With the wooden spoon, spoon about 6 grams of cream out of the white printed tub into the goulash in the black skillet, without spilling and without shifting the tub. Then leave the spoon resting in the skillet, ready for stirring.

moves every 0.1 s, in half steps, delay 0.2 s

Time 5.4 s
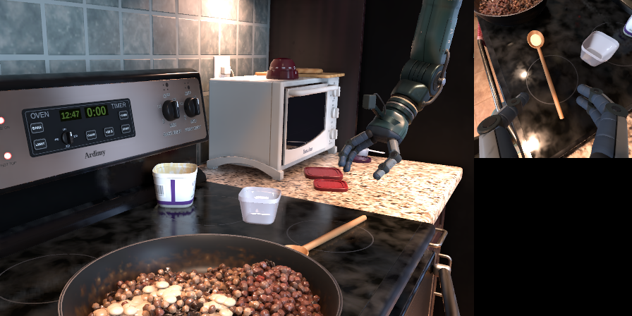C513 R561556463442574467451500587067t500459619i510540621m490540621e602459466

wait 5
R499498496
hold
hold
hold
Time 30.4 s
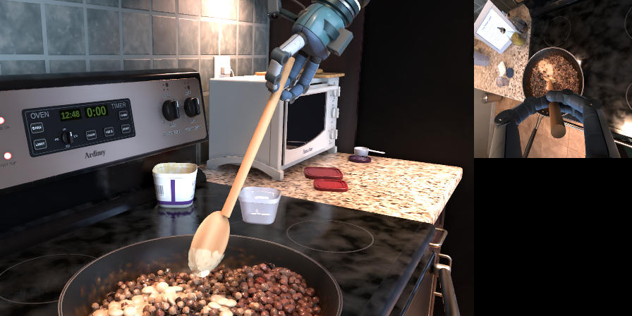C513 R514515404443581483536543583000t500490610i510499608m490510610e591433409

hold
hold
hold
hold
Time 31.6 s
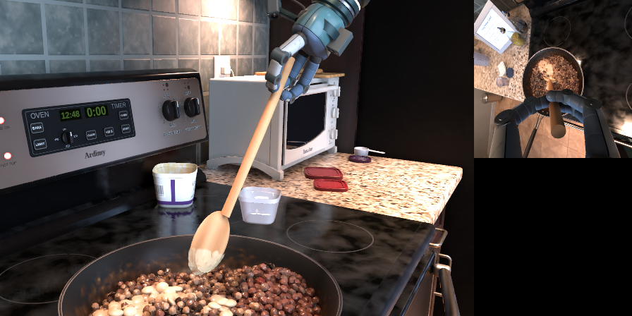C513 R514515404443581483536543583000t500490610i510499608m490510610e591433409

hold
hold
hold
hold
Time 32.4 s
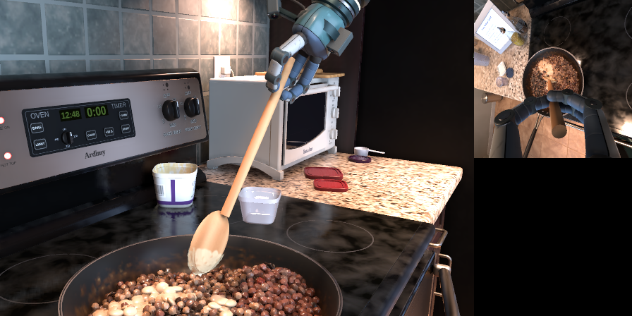C513 R514515404443581483536543583000t500490610i510499608m490510610e591433409

hold
hold
hold
hold
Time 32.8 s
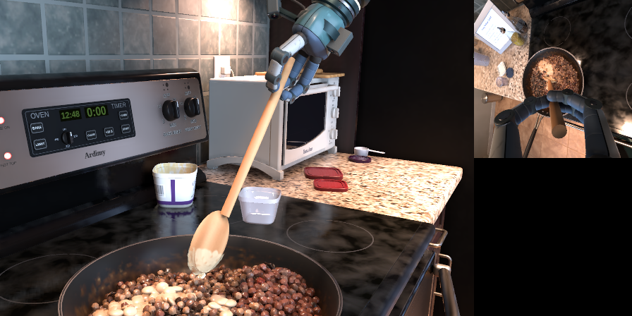C513 R514515404443581483536543583000t500490610i510499608m490510610e591433409

hold
Ri500499500m500480484
hold
hold
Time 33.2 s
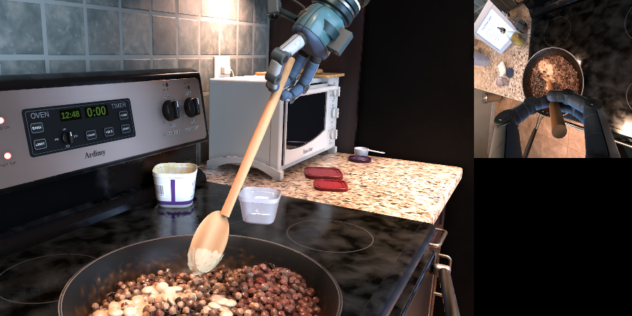C513 R514515404443581483536543583000t500490610i510499608m490510610e591433409

hold
hold
hold
hold
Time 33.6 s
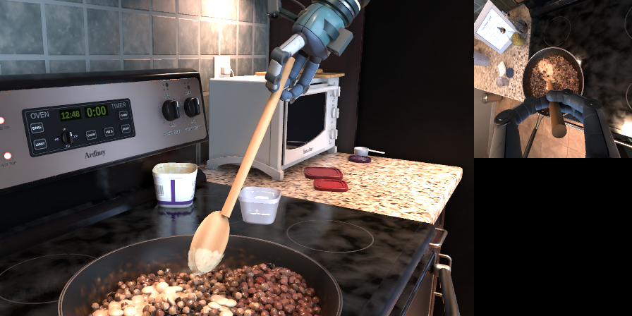C513 R514515404443581483536543583000t500490610i510499608m490510610e591433409

hold
hold
hold
hold
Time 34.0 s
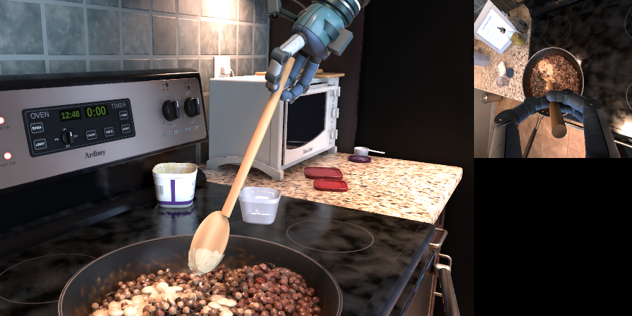C513 R514515404443581483536543583000t500490610i510499608m490510610e591433409

hold
hold
hold
hold
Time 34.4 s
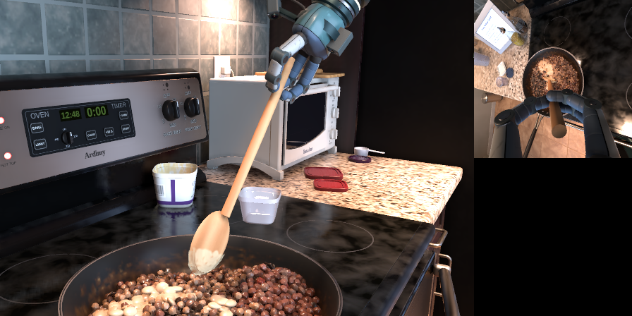C513 R514515404443581483536543583000t500490610i510499608m490510610e591433409

hold
hold
hold
hold
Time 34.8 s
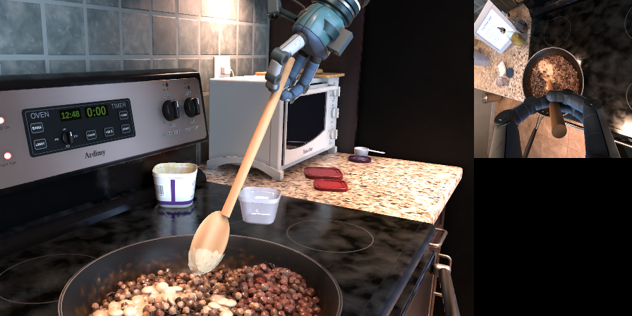C513 R514515404443581483536543583000t500490610i510499608m490510610e591433409

hold
hold
hold
hold
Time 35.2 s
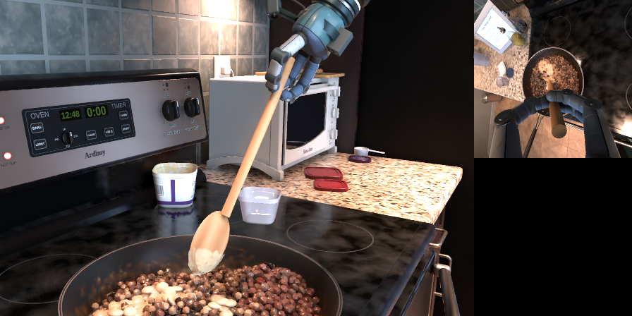C513 R514515404443581483536543583000t500490610i510499608m490510610e591433409

hold
hold
hold
hold
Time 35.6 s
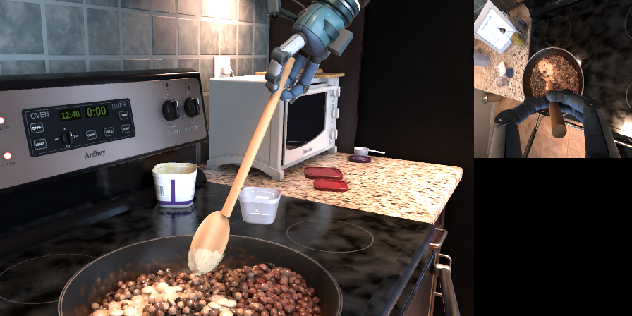C513 R514515404443581483536543583000t500490610i510499608m490510610e591433409

hold
hold
hold
hold
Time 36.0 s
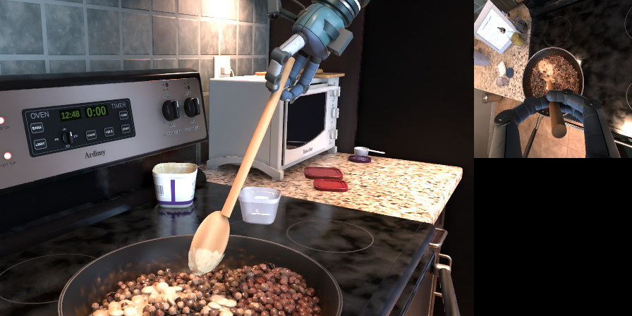C513 R514515404443581483536543583000t500490610i510499608m490510610e591433409

hold
hold
hold
hold
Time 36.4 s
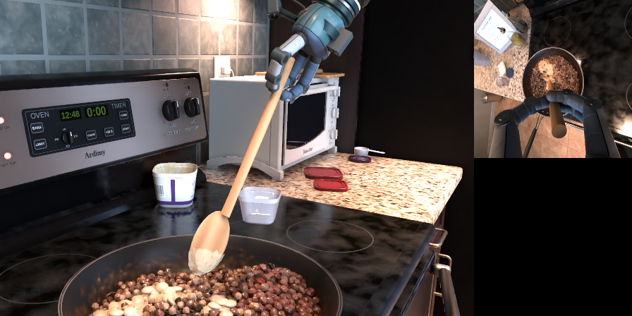C513 R514515404443581483536543583000t500490610i510499608m490510610e591433409

hold
hold
hold
hold
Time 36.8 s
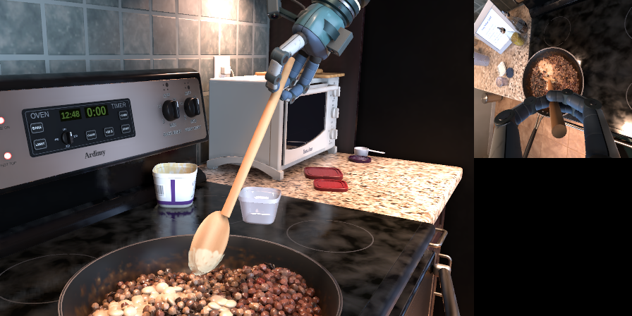C513 R514515404443581483536543583000t500490610i510499608m490510610e591433409

Rt500515488m500480485
hold
hold
hold
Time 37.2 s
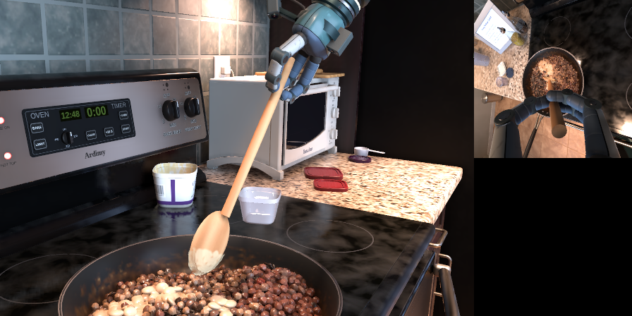C513 R514515404443581483536543583000t500490610i510499608m490510610e591433409

hold
hold
hold
hold
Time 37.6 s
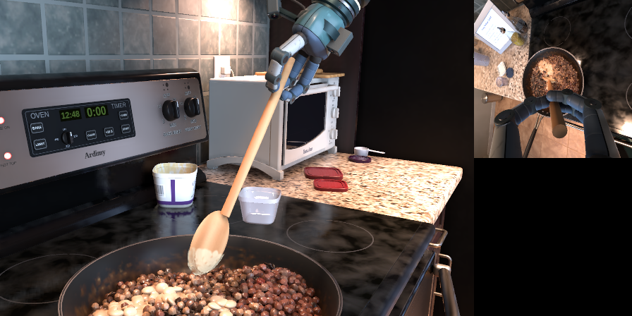C513 R514515404443581483536543583000t500490610i510499608m490510610e591433409

hold
hold
hold
hold
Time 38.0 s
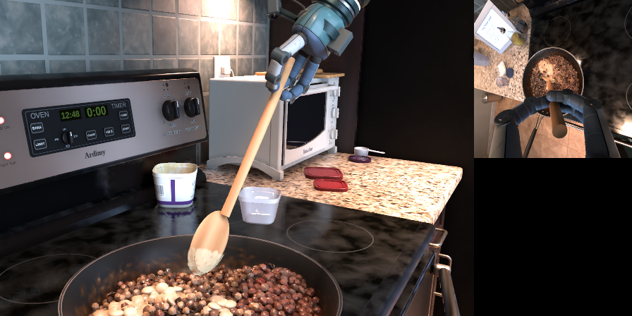C513 R514515404443581483536543583000t500490610i510499608m490510610e591433409

hold
hold
hold
hold
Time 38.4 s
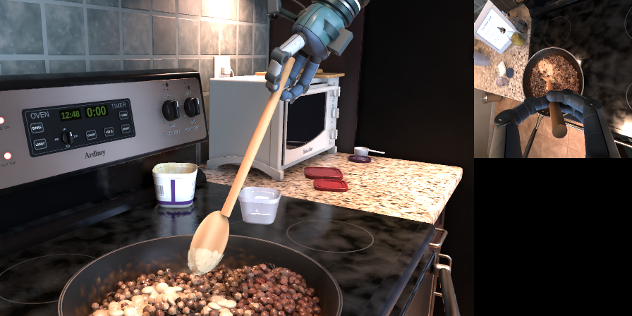C513 R514515404443581483536543583000t500490610i510499608m490510610e591433409

hold
hold
R503500501500498500500
R509500503500494507500
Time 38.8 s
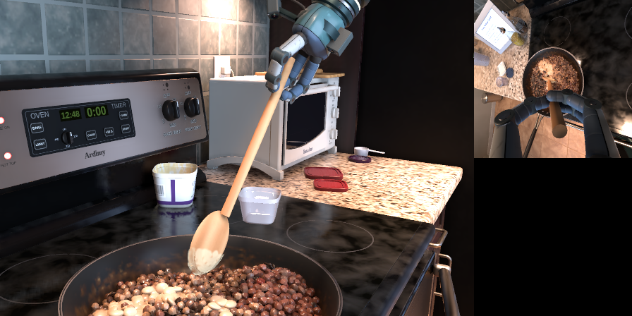C513 R514515404443581483536543583000t500490610i510499608m490510610e591433409

R518500505503490515500
R525500512502486518500
R526502514504484519500
R524504510505484521500
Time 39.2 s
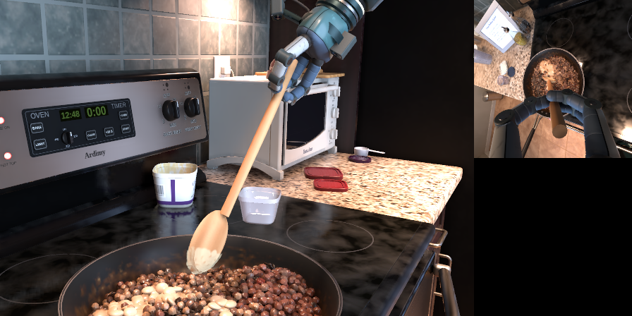C513 R516516404439577481528544585000t500490610i510499608m490510610e595434415

R530510511504478527500
R535514520506470537500
R535518530510466546500
R532522536511464548500e493542553
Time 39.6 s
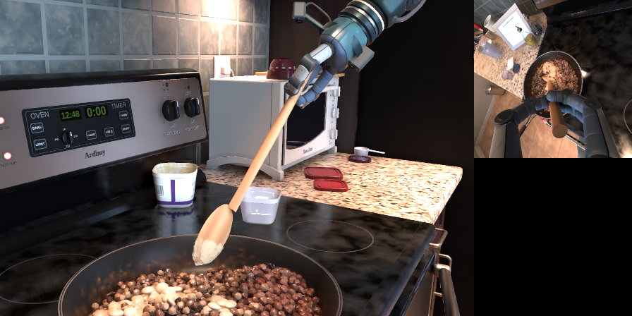C513 R523518408427562471502544590000t500490609i510499608m490510610e600437423

R527526542511464548500e479558565
R520526544511462551500e463568576
R513520551513468547500i500499498m500480486e468564577
R506508562515482536500e483546567
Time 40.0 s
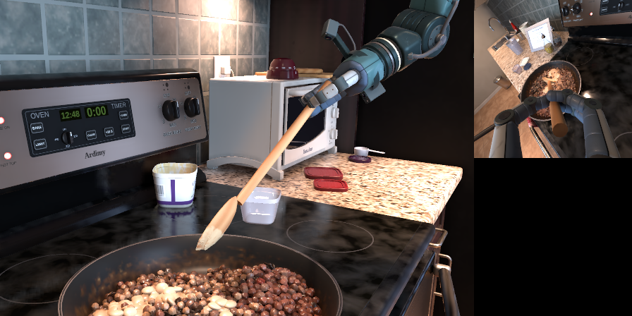C513 R529522416419540456468533589000t500490609i510499608m490510610e595449437

R500496568515496526500e507522549
R497486567517510515500e519502528
R499480569517520508500e518482516
R497480567516522506500
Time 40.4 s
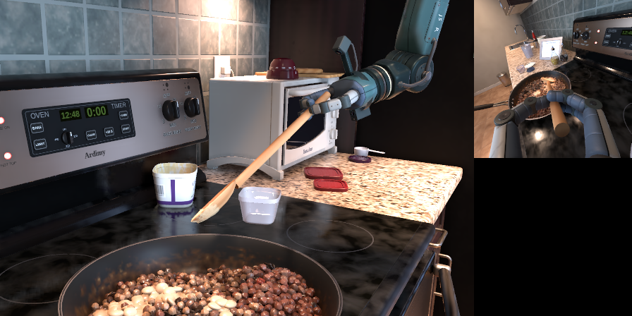C513 R529523430416524451453513587000t500490609i510499607m490511610e595455448

R495486567516522506500
R494488569518522505500
R495492571517522503500
R497494570516524506500
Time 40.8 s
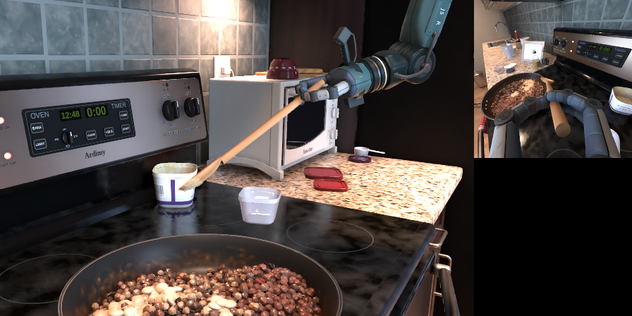C513 R528519446408525469468499595000t500490609i510499607m490511610e599452451

R497498567516522506500
R495502567516522506500
R495504567518522505500
R496506568518522505500
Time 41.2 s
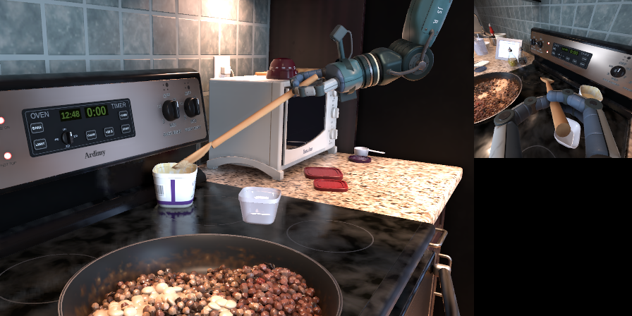C513 R527519463404524488484486598000t500490609i510499607m490511610e600453454

R496510566515522504500
R497514563515522504500
R496512554513518505500
R497510538509514503500
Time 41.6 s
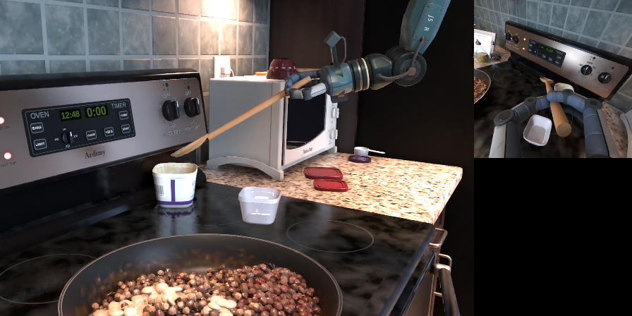C513 R525521479403521507501474596000t500490609i510499607m490511611e599458458

R499506523507508503500
hold
hold
hold
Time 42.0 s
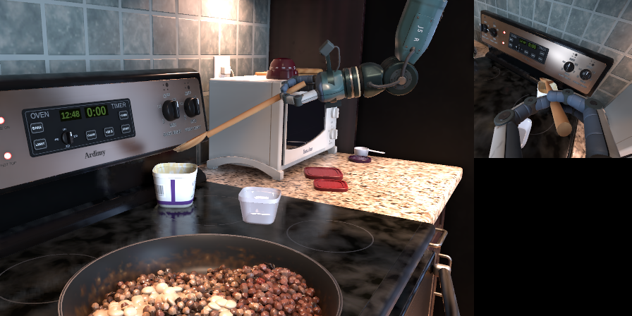C513 R525523487403518516510467594000t500490609i510499607m490511611e598461460

hold
hold
hold
R498498497
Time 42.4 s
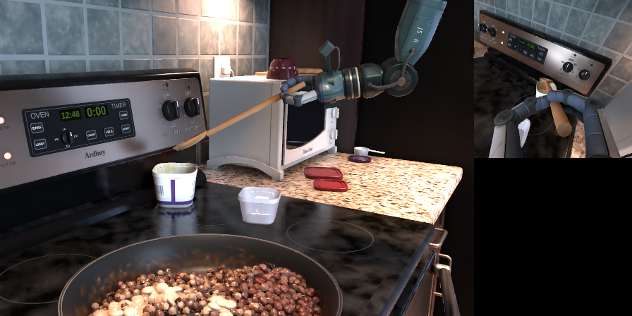C513 R525523487403518516510467594000t500490609i510499607m490511611e598461460

hold
hold
hold
hold
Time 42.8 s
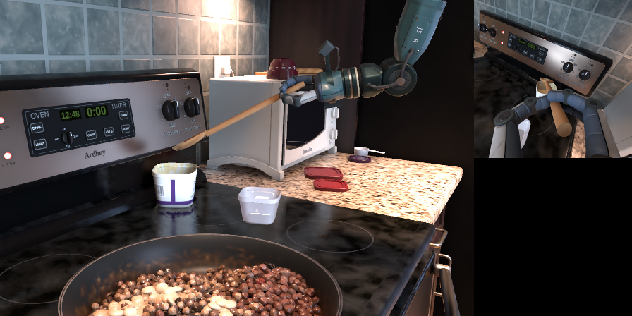C513 R524523487403518516510467594000t500490609i510499607m490511611e598461460

hold
hold
hold
hold
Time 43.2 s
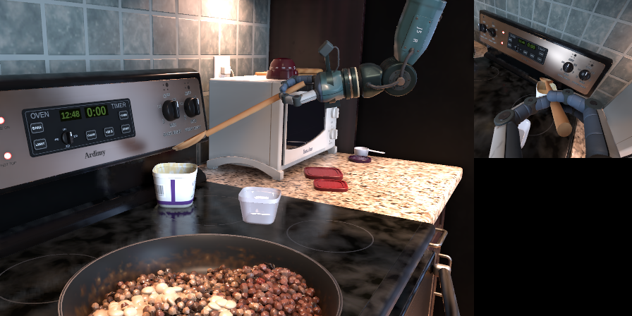C513 R524523487403518516510467594000t500490609i510499607m490511611e598461460

hold
Rt500514489i500499500m500480485
hold
hold
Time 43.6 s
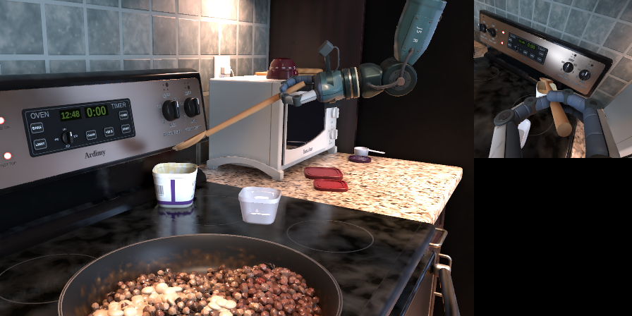C513 R524523487403518516510467594000t500490609i510499607m490511611e598461460

hold
hold
hold
hold
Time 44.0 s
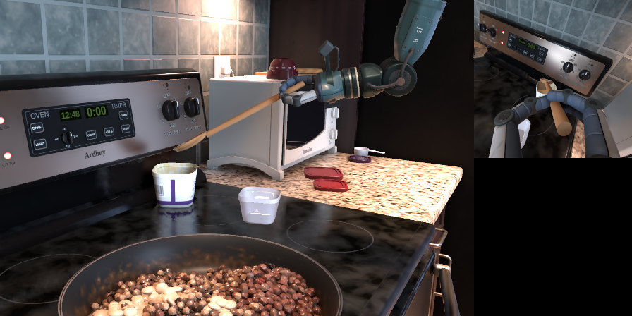C513 R524523487403518516510467594000t500490609i510500608m490511611e598461460

hold
hold
hold
hold
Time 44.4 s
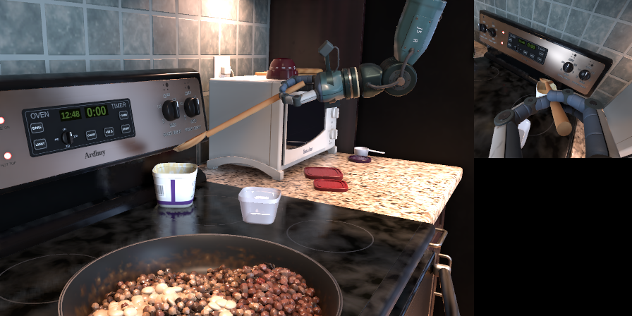C513 R524523487403518516510467594000t500490609i510500608m490511611e598461460

hold
hold
hold
hold
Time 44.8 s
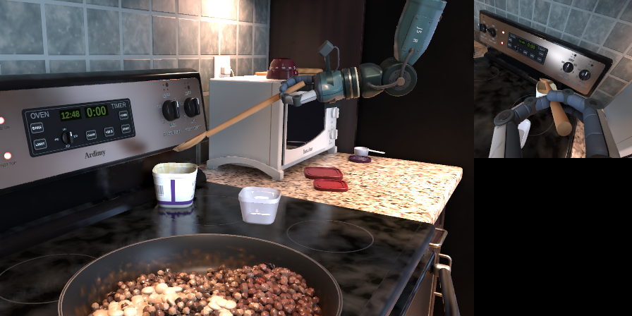C513 R524523487403518516510467594000t500490609i510500608m490511611e598461460

hold
hold
hold
hold
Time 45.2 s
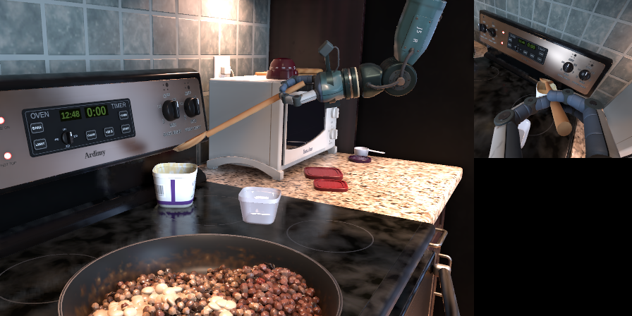C513 R524523487403518516510467594000t500490609i510500608m490511611e598461460

hold
hold
hold
hold
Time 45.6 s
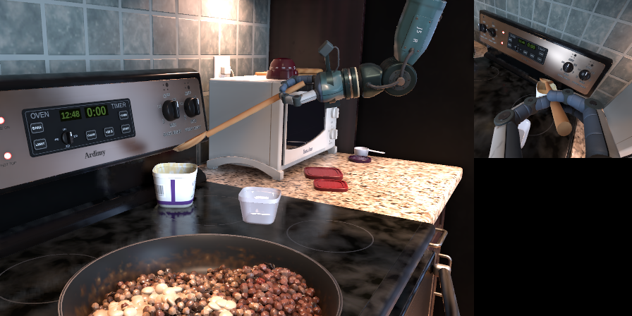C513 R524523487403518516510467594000t500490609i510500608m490511611e598461460

hold
Ri500498498m500479484
hold
hold
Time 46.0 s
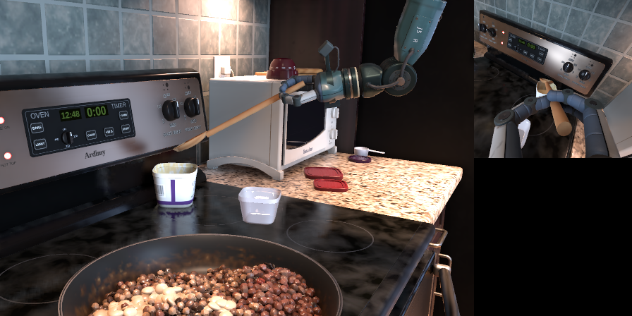C513 R524523487403518516510467594000t500490609i510500608m490511611e598461460

hold
hold
hold
hold
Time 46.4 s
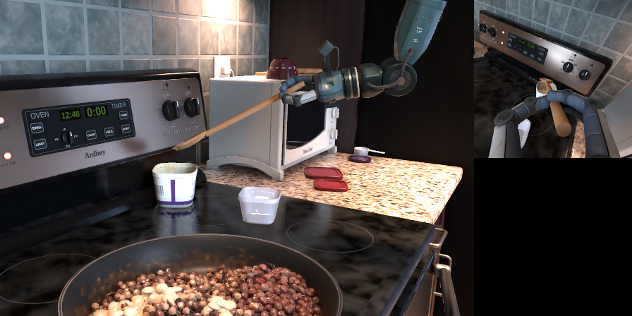C513 R524523487403518516510467594000t500490609i510499608m490511611e598461460

hold
hold
hold
hold
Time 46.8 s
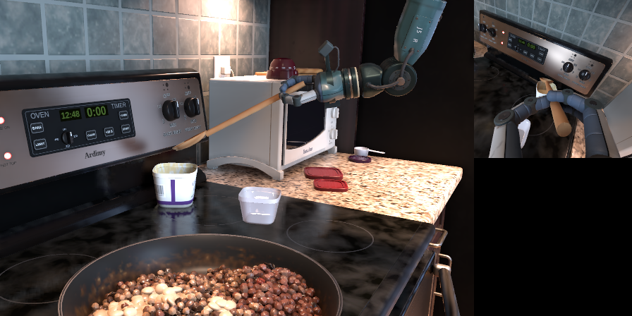C513 R524523487403518516510467594000t500490609i510499608m490511611e598461460

hold
hold
hold
hold
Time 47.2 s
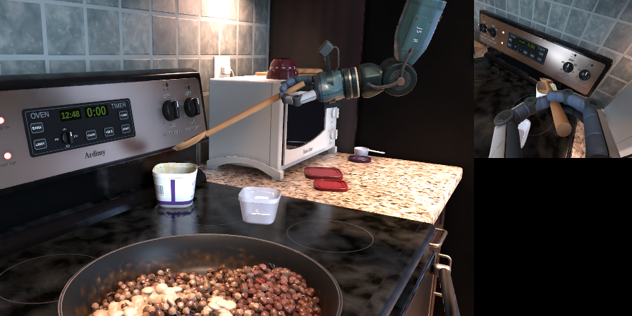C513 R524523487403518516510467594000t500490609i510499607m490511611e598461460

hold
hold
hold
hold
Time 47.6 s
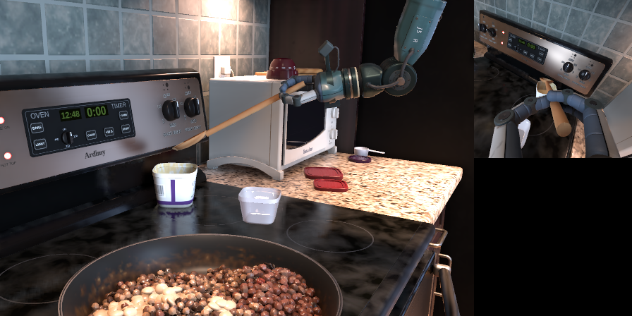C513 R524523487403518516510467594000t500490609i510499607m490511611e598461460

R492492498500502493500
R478484500499504484500
R462476502496504473500
R450472505495502467500
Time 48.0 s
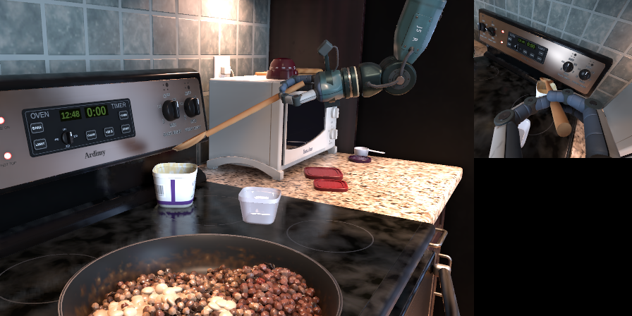C513 R523522487404522517509467594000t500490609i510499607m490511611e597458457

R440472507494504463500
R436478510494504463500
R444488510495504467500
R454502510495504472500
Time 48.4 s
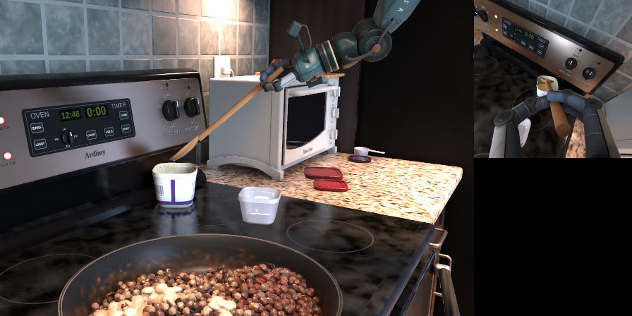C513 R509517488415549517502470595000t500490609i510499607m490511611e593452451

R461510510497504475500t500514490i500499500
R466516507497502478500
R469522504495500479500
R477522501498500482500
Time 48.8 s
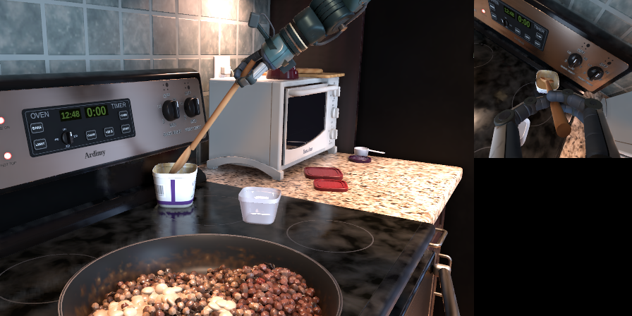C513 R500518491425564518499472596000t500490609i510499608m490511611e581456448

R485518503497502485500
R487514502497502488500
R489514502500500493500
R503518501502500506500
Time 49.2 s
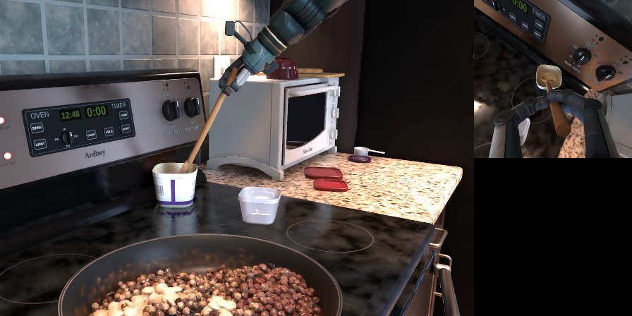C513 R495523492434573516495475597000t500490609i510499608m490511611e574464447

R514520500502500518500
R524522500506500523500
R530526501507500524500e547508533
R532530500505500525500
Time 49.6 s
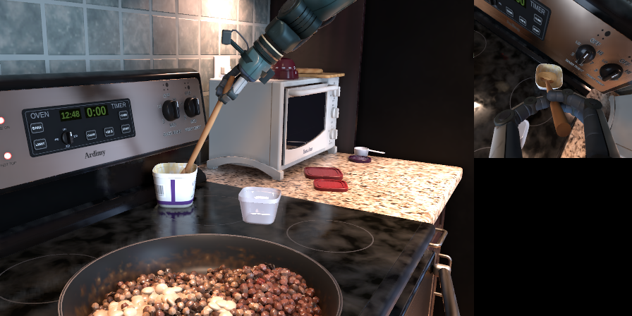C513 R495528492429569516497474596000t500490609i510499608m490511611e577464450

R535532498504500527500
R540526492505500533500e561550514
R550518488509498538500e554538512
R560526488510500546500e542544515
